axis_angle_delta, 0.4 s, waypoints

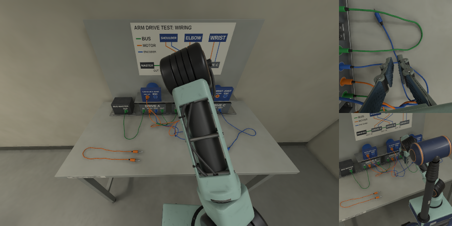R 561 -15 97, 6 -14 -99, -94 -34 0, 13. Base. Camera 3 139 663, 74 3 -67, 4 -100 0

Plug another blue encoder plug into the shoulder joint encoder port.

position: 0.0 0.4 -7.9; rotation: 0.00 0.00 -1.00 1.5
base: 0.0 0.0 0.0
